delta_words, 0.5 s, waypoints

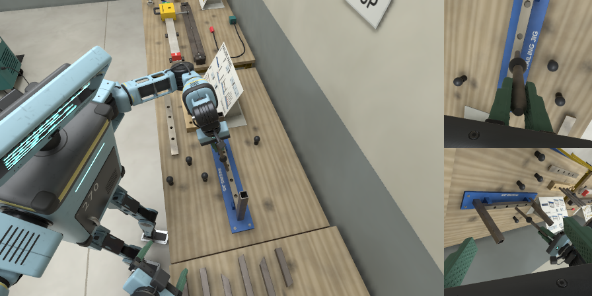R -145 707 130, 13 65 75, -76 -42 49, 110. L -9 800 556, 20 98 4, -96 20 -21, 16. Base. Camera 1088, 0 82 57, 100 0 0

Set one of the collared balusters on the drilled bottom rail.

R right 0 tipaway 0 L right 14 down 3 near 35 tipaway 0 close 15 B500500500
